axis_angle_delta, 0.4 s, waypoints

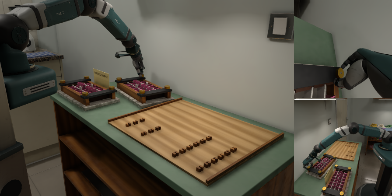R 819 -13 899, 7 -24 -97, 96 29 0, 21, tips 15 22 124, 15 72 126, 6 44 74. Base. Camera -422 -719 1254, 83 45 -33, 47 -88 -1

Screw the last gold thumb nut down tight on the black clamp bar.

position: -0.1 0.2 -0.2; rotation: -0.62 -0.29 0.73 21.9; gripper: 2.1; thumb: 0.0 -0.1 0.0; index: 0.0 0.0 0.0; middle: 0.0 0.0 0.0
base: 0.0 0.0 0.0
